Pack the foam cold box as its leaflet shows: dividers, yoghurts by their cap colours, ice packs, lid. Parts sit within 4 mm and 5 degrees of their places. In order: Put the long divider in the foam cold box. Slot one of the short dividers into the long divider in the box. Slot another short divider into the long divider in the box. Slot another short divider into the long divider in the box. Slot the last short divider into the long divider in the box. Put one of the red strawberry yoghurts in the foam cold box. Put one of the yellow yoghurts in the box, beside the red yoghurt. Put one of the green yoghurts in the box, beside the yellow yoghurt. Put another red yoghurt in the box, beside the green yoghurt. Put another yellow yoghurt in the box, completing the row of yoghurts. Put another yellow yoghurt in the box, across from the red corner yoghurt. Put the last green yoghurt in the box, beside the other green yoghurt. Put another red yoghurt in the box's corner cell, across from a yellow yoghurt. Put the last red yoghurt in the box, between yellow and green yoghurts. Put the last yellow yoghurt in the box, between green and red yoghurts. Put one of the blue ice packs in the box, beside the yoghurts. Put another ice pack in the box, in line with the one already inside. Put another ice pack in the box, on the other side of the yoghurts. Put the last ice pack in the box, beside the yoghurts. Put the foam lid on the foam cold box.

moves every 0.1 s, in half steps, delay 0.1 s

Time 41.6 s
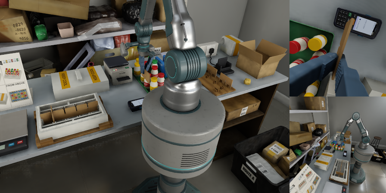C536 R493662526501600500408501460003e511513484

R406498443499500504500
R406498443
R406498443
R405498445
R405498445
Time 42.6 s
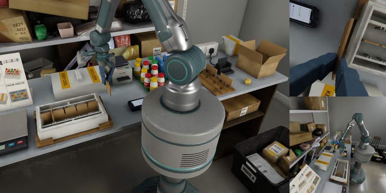C536 R440662495501600500408501460003e484517467

R406496443
R406496443
R406498443
R406498443
R407498444
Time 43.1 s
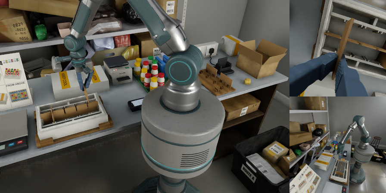C536 R417662481501600500408501460003e471523458

R411500446
R422504451
R439504461
R467502480498500503500
R492498494
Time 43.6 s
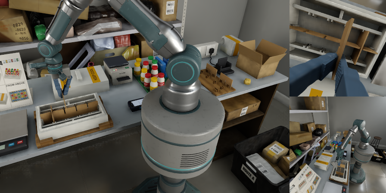C536 R396663469500600500409500460003e462531452

hold
hold
R501498498
hold
R504498498
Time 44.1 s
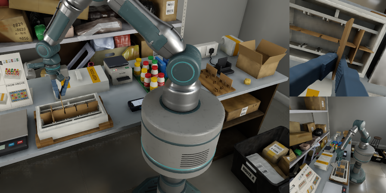C536 R395663469499600499408499460003e462531453

R506498499
hold
hold
hold
R503510499501500498500
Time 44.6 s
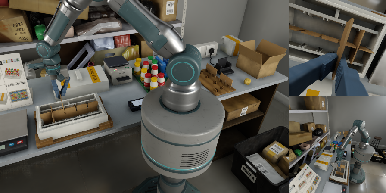C536 R396663469499600499408499460003e462531453

R503524499
R503530499
R503526499
R503526499
R503530499
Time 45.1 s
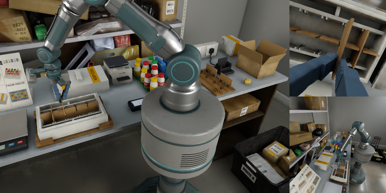C536 R396671469500600499408500460003e459536453

R501534498
R501538498
R501538498
R501536498
R503530499
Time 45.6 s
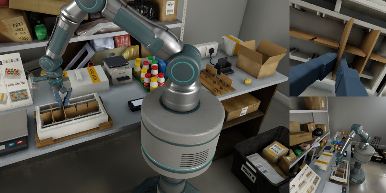C536 R396681469501600499408500460003e454542455

R503522499
R501510498
hold
hold
R501498498500500500510
hold
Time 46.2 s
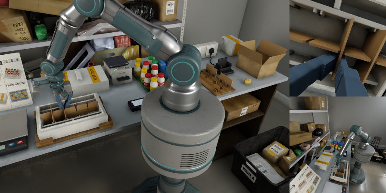C536 R396685469500600499408500460003e453544455

hold
hold
hold
hold
hold
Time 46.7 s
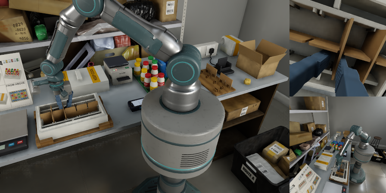C536 R395685469500600499408500460016e453544455

hold
hold
hold
R504496498
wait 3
R501470498
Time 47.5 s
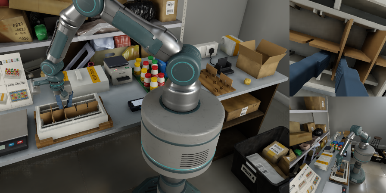C536 R396685469500600499408500460016e453544455

R503440499
R506410502
R517402504
R545418516
R579446530
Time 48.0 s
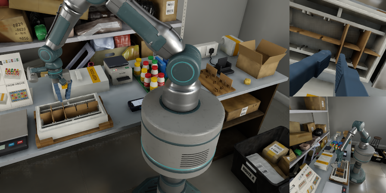C536 R400664471500600500408500460016e463530454

R599472539
R604486539501500498503
R604496539
R604498539501500498504
R606498540
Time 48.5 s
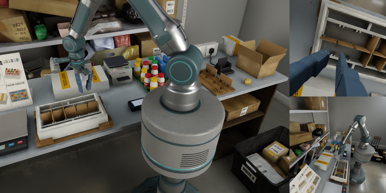C536 R427661481500600500408500460020e478518459

R606498540
R606498540
R606498540
R606498540
R604498542501500498503
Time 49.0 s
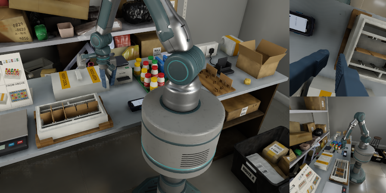C536 R455661492499600499408499460020e492512466

R604500542501500498503
R606498540
R606498540
R607498542
R606500543
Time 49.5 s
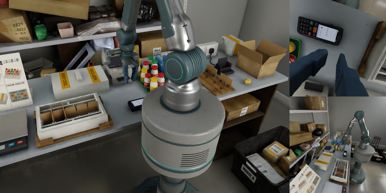C536 R483661503499600499408499460023e507509473

R604498542
R606498540
R607498542
R607498542
R606498543
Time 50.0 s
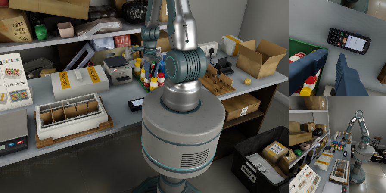C536 R510661514499600499408498460023e522508480

R606498543
R604498542
R606498540
R606498540
R606498543
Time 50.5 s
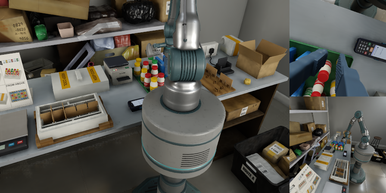C536 R538661525498600499408498460023e538509485

R606498543
R604498542
R606498540
R604498542
R604498542
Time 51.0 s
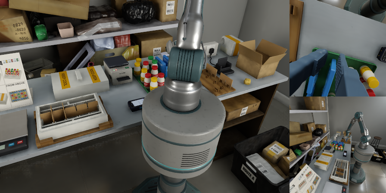C536 R566661537498600499409498460023e553514490

R603498541
R603498541
R603498541
R604496542
R604498542
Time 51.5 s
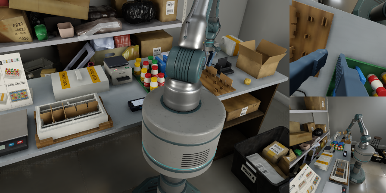C536 R594661548498600499408498460023e568522494

R604500539
R602504538
R599512539
R593530537
R582546532
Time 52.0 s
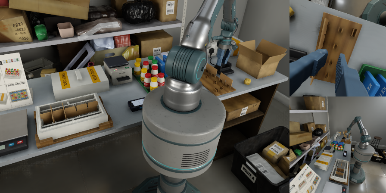C536 R622665559498600499408498460023e583535500

R556556521
R528554512
R509534504
hold
hold
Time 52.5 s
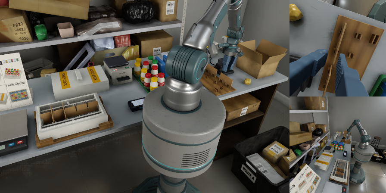C536 R630676562499600499408499460023e589546505

hold
hold
hold
R497498498
R494498498
hold
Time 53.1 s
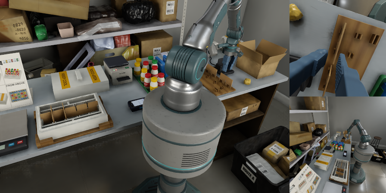C536 R629676562499600500408499460023e588546505

hold
R499496497
hold
R499502497
R499514497
R498526499
R498534499
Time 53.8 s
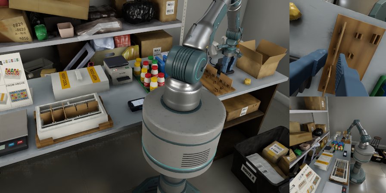C536 R629679562499600500408499460023e589548506

R498538499
R499538497
R499534497
R499526497
R499516497501500498477
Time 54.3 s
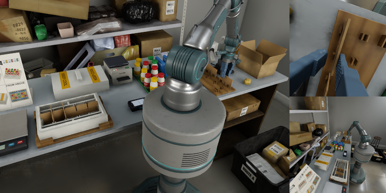C536 R629689562499600499408499460023e591555509

R503504499
R503498499
hold
hold
hold
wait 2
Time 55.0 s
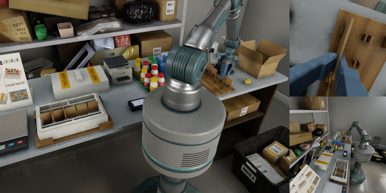C536 R630690562500600500408500460003e591556509

R498474499
R497448498
R493416495
R486400493
R464402482
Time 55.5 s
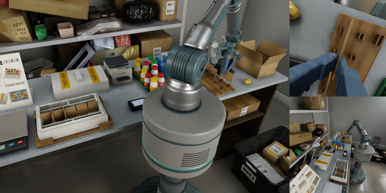C536 R629675562500600500408500460003e588545504

R437418472
R413444465
R399466460
R396486458
R395494455
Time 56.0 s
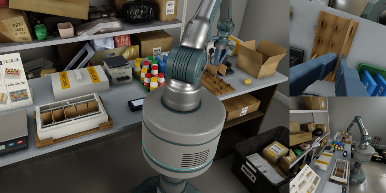C536 R606662553501600500408501460003e573526497

R395498455
R392498456
R392498456
R394498457
R394498457
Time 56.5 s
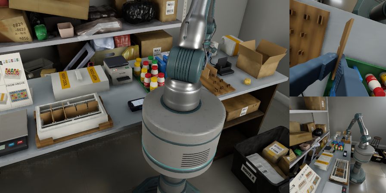C536 R578661542501600500408501460003e559517492

R392498456
R392498456
R392498456
R394498457
R393500458
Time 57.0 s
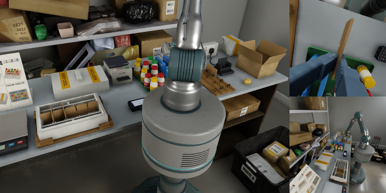C536 R550661530501600500408501460003e544511488

R391498457
R391498454
R392498456499500504500
R392498456
R393498458
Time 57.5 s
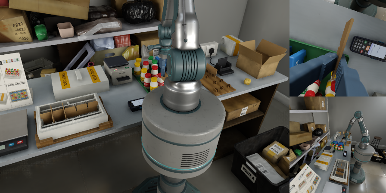C536 R521661519501600500408501460003e528509483

R391500457
R391500457
R392498456
R392496456
R392498456
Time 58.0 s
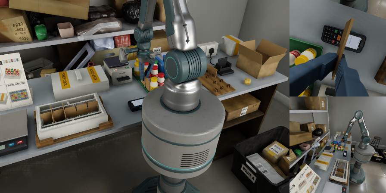C536 R493661508501600500408501460003e511509476

R393498458
R393498458
R392498456
R392498456
R394498457
